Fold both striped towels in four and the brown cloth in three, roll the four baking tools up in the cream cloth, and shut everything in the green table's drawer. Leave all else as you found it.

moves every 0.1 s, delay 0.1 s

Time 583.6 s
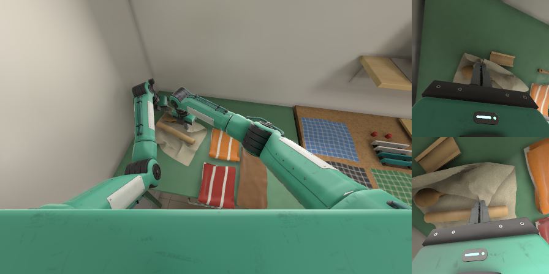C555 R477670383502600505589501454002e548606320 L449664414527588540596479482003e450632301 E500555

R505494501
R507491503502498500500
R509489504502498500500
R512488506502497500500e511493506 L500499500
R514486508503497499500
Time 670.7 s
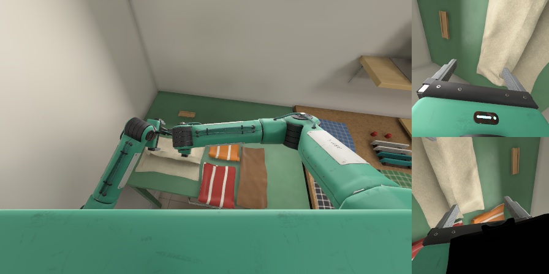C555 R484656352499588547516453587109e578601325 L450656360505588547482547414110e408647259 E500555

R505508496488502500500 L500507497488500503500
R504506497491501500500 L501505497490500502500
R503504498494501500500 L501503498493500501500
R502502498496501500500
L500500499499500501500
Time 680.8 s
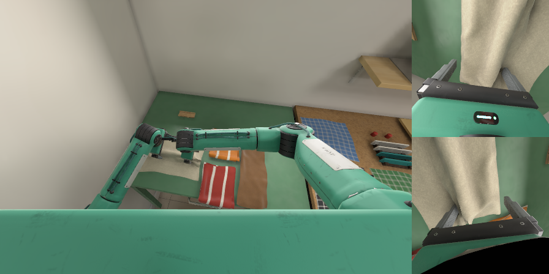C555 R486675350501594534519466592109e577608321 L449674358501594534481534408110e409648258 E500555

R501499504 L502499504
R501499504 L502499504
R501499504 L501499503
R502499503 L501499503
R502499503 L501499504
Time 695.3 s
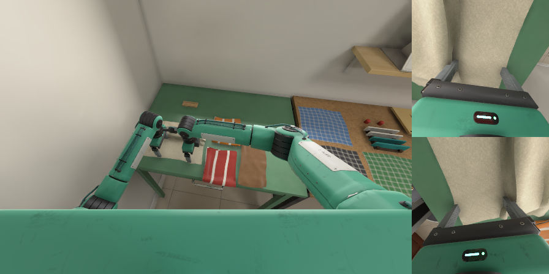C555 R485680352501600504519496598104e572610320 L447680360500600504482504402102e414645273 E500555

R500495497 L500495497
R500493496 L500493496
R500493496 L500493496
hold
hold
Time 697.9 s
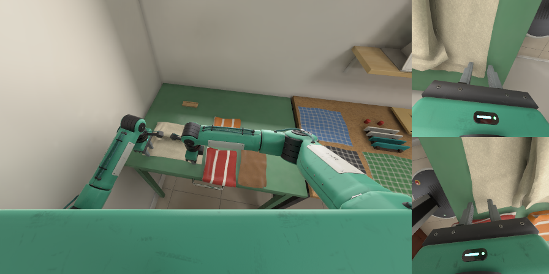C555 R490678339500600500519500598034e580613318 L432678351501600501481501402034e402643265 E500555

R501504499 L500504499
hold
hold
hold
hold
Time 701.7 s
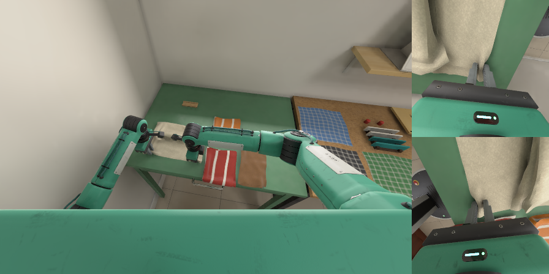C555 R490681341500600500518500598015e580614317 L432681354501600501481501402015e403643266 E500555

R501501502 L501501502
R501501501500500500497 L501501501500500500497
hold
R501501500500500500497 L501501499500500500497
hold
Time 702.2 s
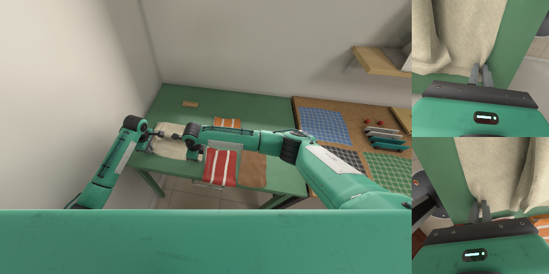C555 R490681342500600500518500598004e579613317 L432681354501600501481501402008e403643267 E500555

L501500499
hold
L501501499
R501501500500500500507
hold
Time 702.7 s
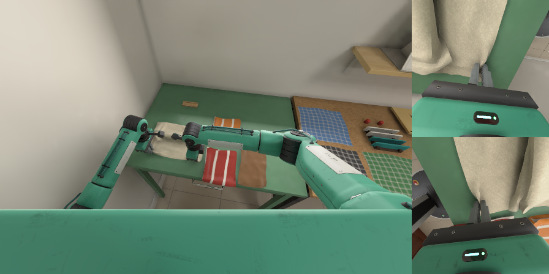C555 R490681342500600500518500598004e579613317 L432681354501600501481501402008e403643267 E500555

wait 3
R502499500500500500505 L501499500
R502497500 L501497500
R502494501501500500500 L502494500
R501491501 L502490500
R501490501501500500500 L501489501501499501500
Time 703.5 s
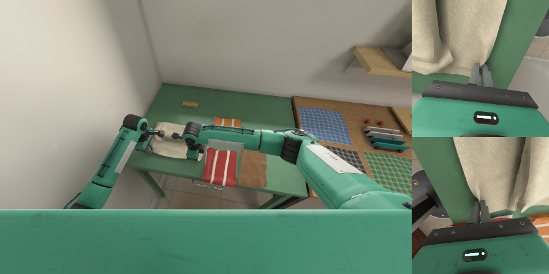C555 R491680342500600501518499598004e580613317 L432679354501600501481501402007e403643267 E500555

R501491502501500500500 L501491501
R501493502 L501493500
R501495501 L501494500
R501497499
hold
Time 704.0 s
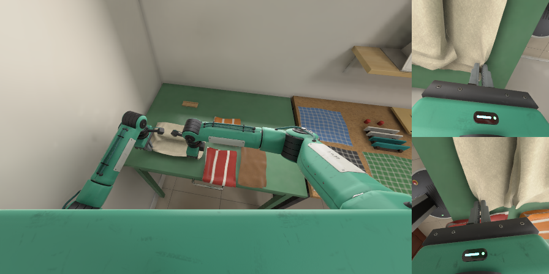C555 R491676344500600502518498598004e581611318 L432676355500600501482501402007e403642268 E500555

R501499499
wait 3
R501497499 L501497500
R501495500501500500500 L501495500
R501493501 L501492501501500500500
R501491502 L501490502
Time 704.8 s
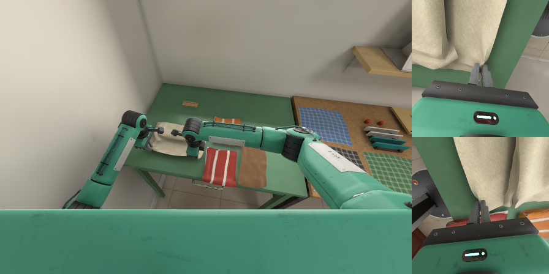C555 R491675344500600502518498598004e581611319 L433675355500600501482501402007e403642269 E500555

R501489503501500500500 L501489503501500500500
R501488504 L502488504
R502487504501501500500 L502487504501500500500
R502487505501501500500 L502487505502500499500
R502488506501500500500 L502488506
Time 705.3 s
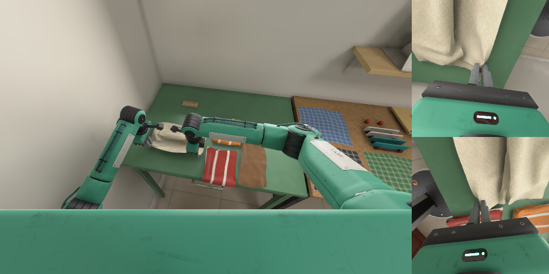C555 R491670346500600503518497598004e581608320 L433669357500600503482503402007e403641271 E500555

R502488507501500500500 L502488507
R502489508501500500500 L502489508501500500500
R502490509501500500500 L502490509
R503491509 L503490509
R503492509 L503491509
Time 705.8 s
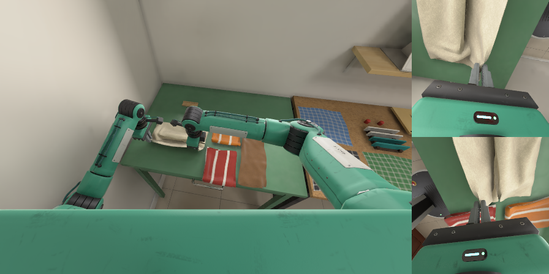C555 R492664351501600505519495598004e582605322 L434663362501600505482505402008e404639277 E500555

R503492510 L503492510
R503492511 L502493511
R503493511 L502493511
R503494511 L503493511e508497512
R503495511 L503494511
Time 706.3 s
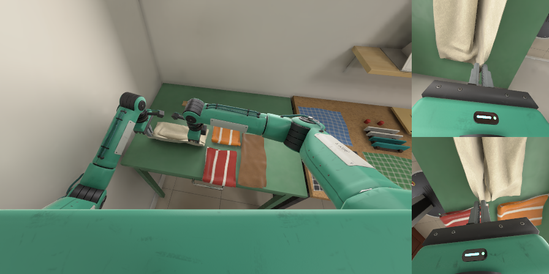C555 R493661356501600505519495598004e581603323 L435660368501600505482505402008e405637282 E500555

R503495511 L503495511
R503496512 L503497512
R503498512 L503498512
R503499512 L503498512
R503500511499500500500 L503500511499500501500
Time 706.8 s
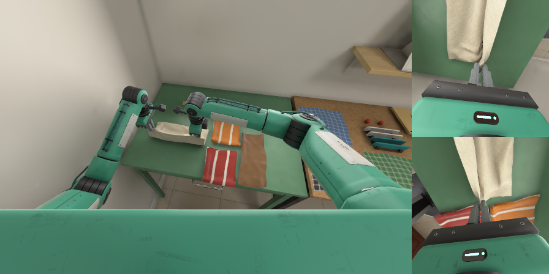C555 R494659363501600505519495598004e581601324 L436658374501600505482505402008e408635288 E500555

R503501511 L503501511
R503502511499500500500 L503502511499501500500
R503503511499500501500 L503502511499500500500
R503503511499500501500 L503503510498500500500
R504504510498500500500e494496503 L503503511
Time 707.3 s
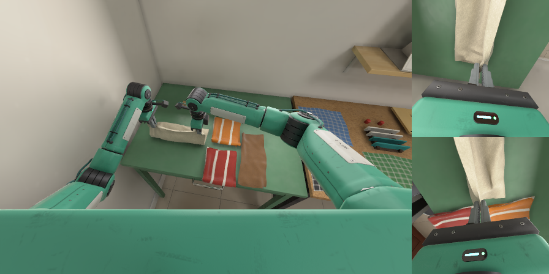C555 R495660369500600503518497598004e579600325 L437660381501600502482502402007e411632293 E500555

R503504510498500500500 L503504510499500501500
R502505510498500501500 L502505510498500501500
R502506509498500501500 L502506509497500501500
R503508508497500501500 L502507508497500501500
R503508507497500500500 L502507507498500501500
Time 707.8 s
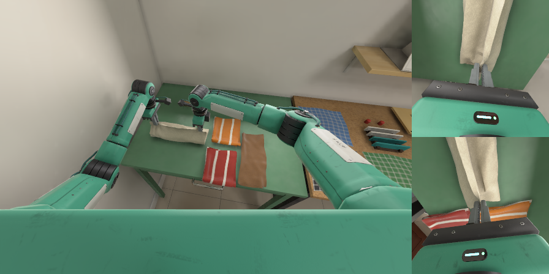C555 R497663375499600499518501598004e576599326 L438663387500600498482498402007e414629299 E500555

R502507505498500500500 L502507505498500500500
R501506504499500500500 L502506504498500500500
R501505503499500501500 L501505503
R501504502499500501500 L501503502
L501501500
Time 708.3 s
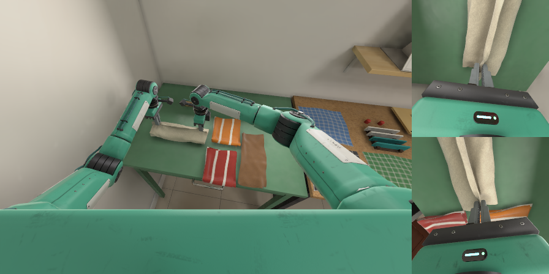C555 R497668378498600494518506598004e572600325 L439667390499600494482494402007e417626303 E500555

L501499499500500500500
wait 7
R501499499
hold
hold
R501499500499500500500 L501499500
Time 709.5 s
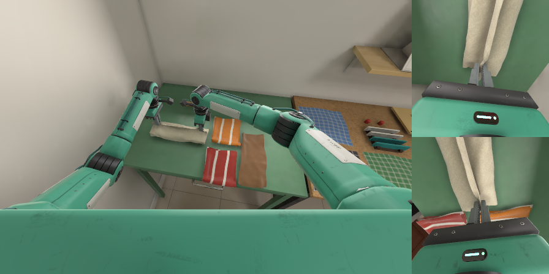C555 R497668379498600494518506598004e572600325 L439667390499600494482493402007e418626303 E500555

L501499501
R501499502 L501499502499500500500
R501500503 L501500503
R501500504499500500500 L502500504499500501500
R502500504 L502500504
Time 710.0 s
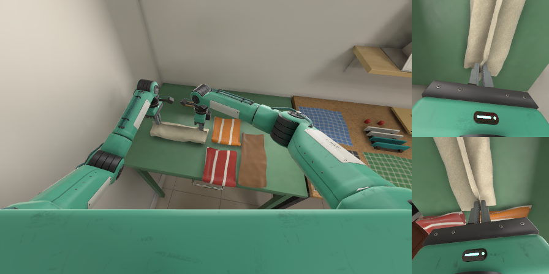C555 R498668380498600492518508598004e570600326 L439668392499600492482492402007e419624305 E500555

R502500504 L502500504
R502501504499500500500 L501500504499500500500
R502500505 L501500505
R502500505 L501500505
R501500504500500500500 L502500504
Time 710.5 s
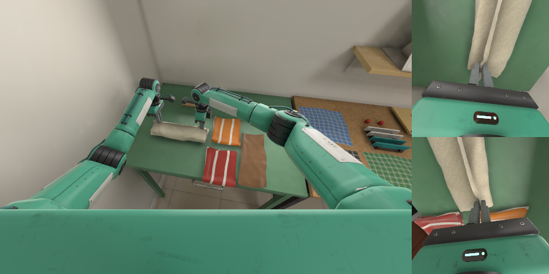C555 R498669383498600491518510598004e568599326 L440669395498600490482490402007e421622308 E500555

R501500503499500500500 L502499503499499501500
R501499502 L501499502
R502499501 L501499501
hold
hold
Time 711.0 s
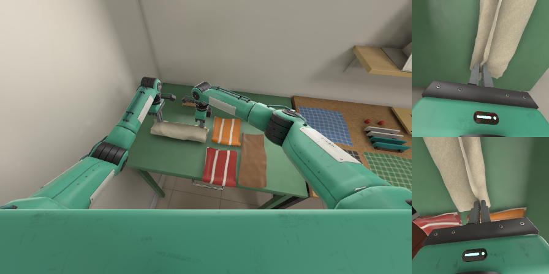C555 R498669385499599489518511598004e566599326 L440669396498599489482489402007e422620310 E500555

hold
L500499499
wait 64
R501499500
R501500500 L501499500
R501500501 L501500501
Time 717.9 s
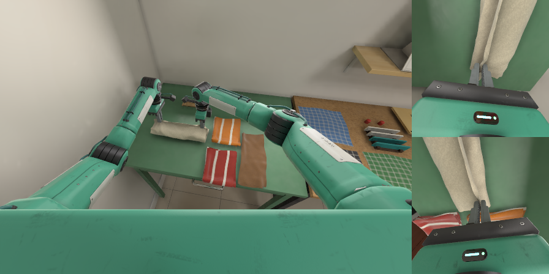C555 R499669385499599489518511598004e566599326 L440669396498599489483489402007e422620310 E500555

R501500501 L501500501
R501500502 L501501502
R501501503 L501501503
R501501503 L501501503
R502501503 L501501502500501499500
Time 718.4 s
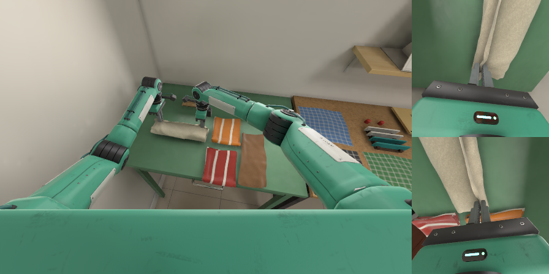C555 R499670387498599489518511598004e564598326 L440670398498599489482489402007e424619312 E500555

R502501503 L501501503
R502501503 L501501503
R501501503 L502500503
R501501502 L502500502
R501500501 L501500501
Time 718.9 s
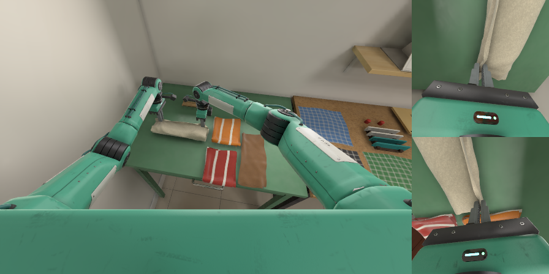C555 R499672388498599489518511598004e562598326 L441671400499599489481489402007e425617313 E500555

R501500501 L501500500
L501499500
hold
hold
hold
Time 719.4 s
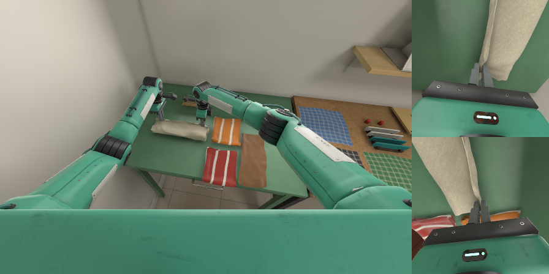C555 R499672389499599490518511598004e561598326 L441671401498599489481489402007e425616314 E500555

hold
hold
L500498498
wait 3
R501499499500500501526 L501499499500500500523
R501499501 L501499501
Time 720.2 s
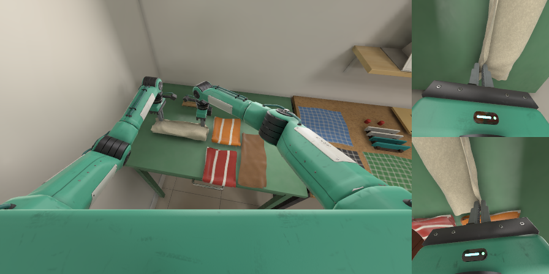C555 R499672389498599489518511598008e561598326 L441671401499599489482489402017e425617314 E500555

R502499502 L502499503
R502498504 L502498504
R502498505 L501498505
R502499504 L501499504
R502500503 L501499503
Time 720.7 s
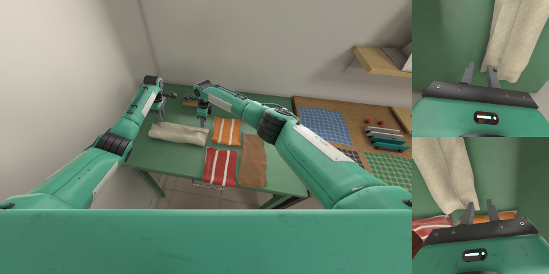C555 R500672392498599489518511598030e560597327 L441671403499599489481489402030e427614316 E500555

hold
L501498500
hold
hold
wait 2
R501500501502500499500 L501500501503500500500
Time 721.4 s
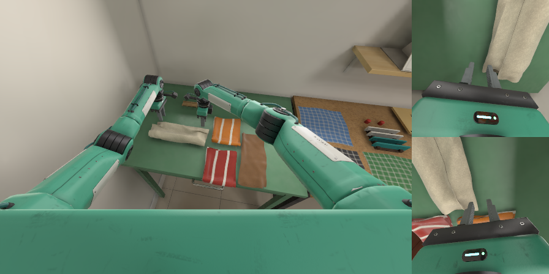C555 R500672393498599489518511598030e558597327 L441672404499599489481489402030e428613317 E500555

R502501504505500499500 L502501504505500500500
R502501507507500499500 L503502507507500499500
R503501510509500498500 L504500511509499499500
R504498513510500498500 L503498513510499499500
R504494514510500498500 L503495514510500498500
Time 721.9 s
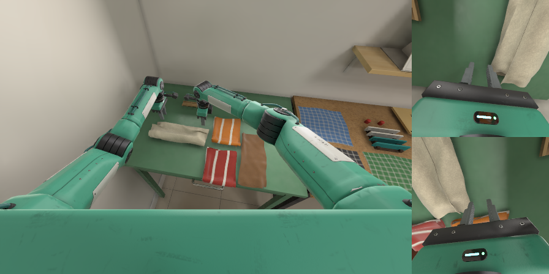C555 R501673397501600501518499598030e559597327 L442673408500600501482501402030e427615315 E500555

R503489510508500499500 L502490510508500498500
R502485504505500499500e505492503 L502485504505500499500
R501482501504500499500e505491504 L501482500504500500500
R501482500503500500500e506492503 L501482499503500500500
R501483499503500500500 L500483498503500499500
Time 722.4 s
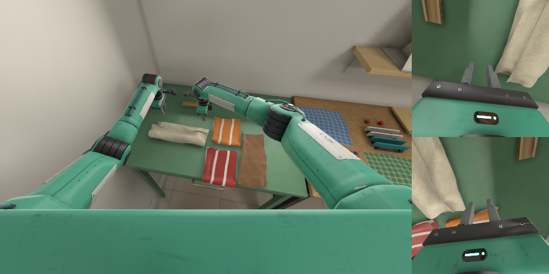C555 R502666401503599513518487597030e565594328 L443666412502599512482513402030e424617313 E500555

R500483498504499499500 L501483498504500499500
R500483495504500499500 L500483496504500499500
R500483493504500499500 L499483494504500499500
R499485491504500500500 L499485491504500499500
R499487490504500500500 L500487490504500500500
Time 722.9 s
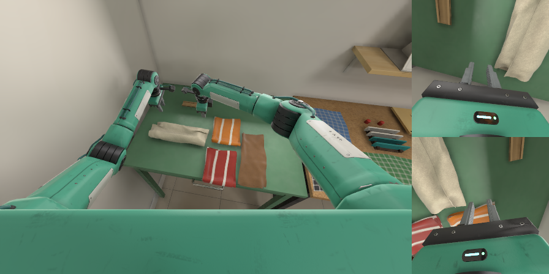C555 R501658399504598520518480596030e571591329 L443657410503598520483520404030e420621309 E500555

R499489490503500499500 L499488490503500500500
R499490491502500499500 L499491491502500499500
R499493493 L499493493502500499500
R500495495501500500500 L500495495
L500496497
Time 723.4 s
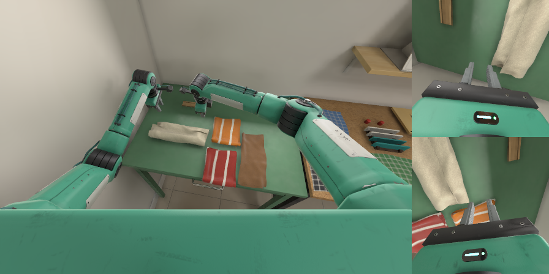C555 R500654395505597523518476596030e574591329 L442654407504597524483524405030e417623306 E500555

R501498498
hold
hold
B499500500
B492501496
B480503490
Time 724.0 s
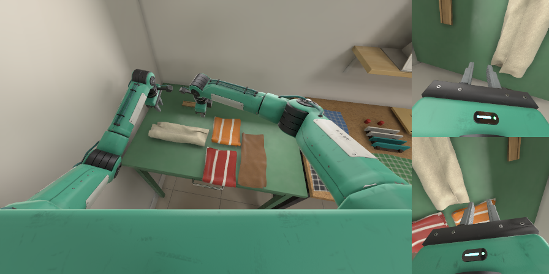C555 R500654395505597524518476595030e575591329 L442653406504597524483524404030e417624305 E500555

B466505483
B454507477
B445509472
B440510470
B440510469
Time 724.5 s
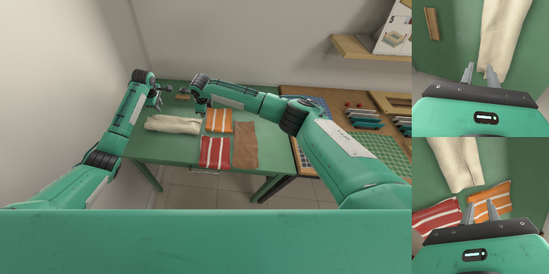C555 R500653394505597524518476595030e574590333 L442653406504597524483524405030e415624307 E500555

B444509471
B450508474
B461506480
B473504486
B488502494
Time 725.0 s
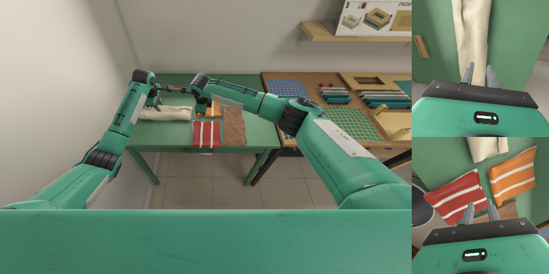C555 R500653396505597524518475595030e575591331 L442653407504597524483524405030e417624307 E500555

R500501501
hold
hold
hold
hold
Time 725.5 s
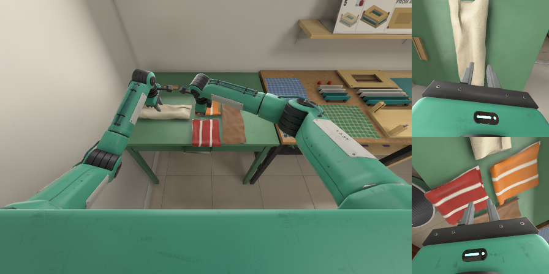C555 R500654395505597524518476595030e575591329 L442653406504597524483524404030e417623305 E500555

hold
hold
hold
hold
hold
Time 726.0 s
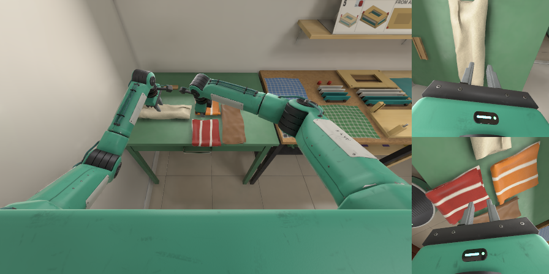C555 R500654395505597524518476595030e575591329 L442653406504597524483524404030e417624305 E500555

R503499498500501500530 L502499494501500500510
R505499497 L504499489502499499500
R507499496501502501500 L506499483503499499500
R508498496501503502500 L508499478504499499500
R510499495501503502500 L510499474505498498500
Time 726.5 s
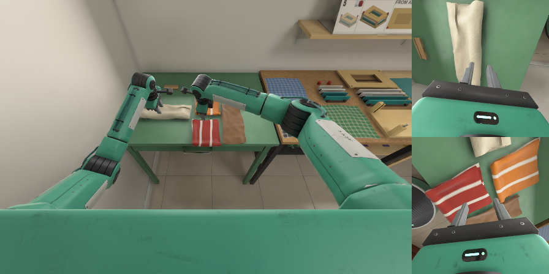C555 R502654394505597524520475595060e577591329 L444653401505596527484528405030e415627301 E500555

R512499494501504502500 L511500470506498498500
R513499493501504502500 L511500469506498498500
R513498494501505502500 L512500469506498498500
R514499494501505502500 L513501469506498497500
R513499493500505502500 L513502469507498497500e501518468
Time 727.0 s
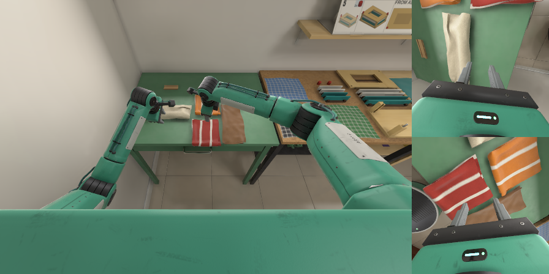C555 R509654391503597526529474592060e586593327 L450654384508592539490540409040e411639283 E500555

R514499493500505503500 L512502469507497497500
R514499493501505503500 L513502470507497497500
R515500493501505502500 L514502470508497497500
R515499493501506502500 L515503471509497497500
R516499492501509503500 L515504472510498497500
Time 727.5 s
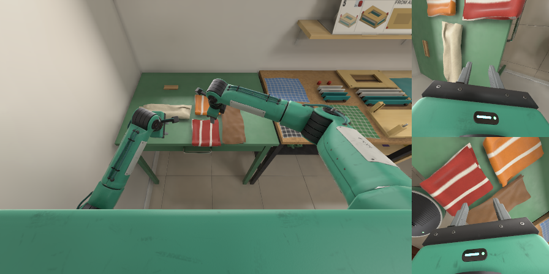C555 R516654388501596527538475589060e593594324 L456655370510585551496552415040e411646268 E500555

R516499491502511504500 L515506473510499497500
R515500491501512504500 L516511474510501498500e503509460
R514500492501513504500 L515515476510502498500
R514501493501514505500 L515518477510502498500
R513501492501514505500e512503493 L514520479509502498500
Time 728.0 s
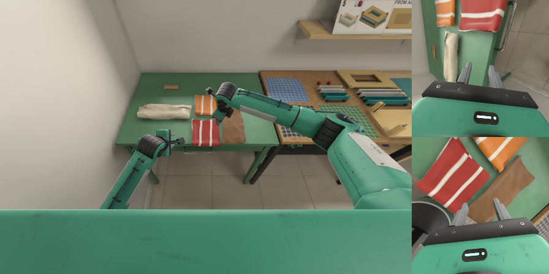C555 R524654384500596529560477576060e604598319 L464662356514573567499568427040e411651242 E500555

R512501493501513504500 L514522481509502498500
R512501493501513504500 L513524482509502498500
R512502493500514504500 L512525484510502498500
R512502493500515504500 L512526486510501498500
R513503493501515504500 L511525490510501498500
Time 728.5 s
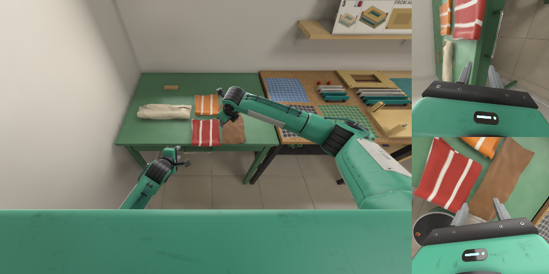C555 R531655381500595530579482558060e610601315 L471675348519560578499579439040e414651224 E500555

R513503493501516505500 L510524493510502498500
R512503494501516505500 L508520497509502499500
R511505493501516505500 L507519499506501499500
R511505494502516505500 L506518501505501499500
R510506494502516505500 L506517501505501500500
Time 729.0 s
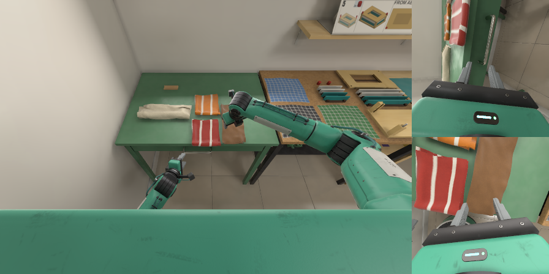C555 R537658378500595532594489532060e615605309 L476687347522548585500587451040e420652217 E500555

R510506495501516506500 L505517503505501500500
R509507495501515506500 L505515505504501499500
R508506496501514505500 L503513507504501499500
R506505497501512504500 L501510507504501500500
R504504497501509502500e502502497 L500507505
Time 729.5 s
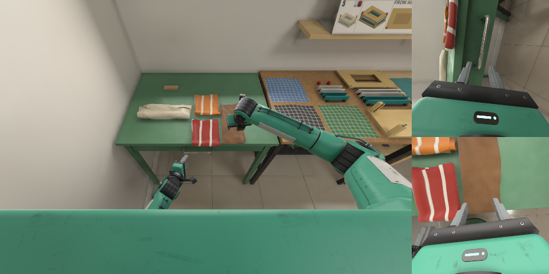C555 R542662376500594534600498505060e617610303 L478695350524541588499591458040e427653218 E500555

R503502498501506502500 L500504504501500500500
L500502502501500499500
R500500499500501500500
hold
hold
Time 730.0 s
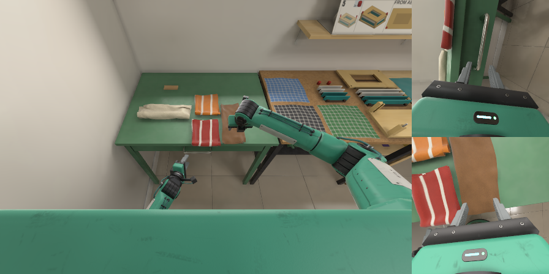C555 R542662376500594534600500499060e618610303 L478696351525539588500591459040e429653218 E500555

hold
hold
R499499499 L499499500
L499500500
R499499499 L499500500
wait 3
L500500501500500500496
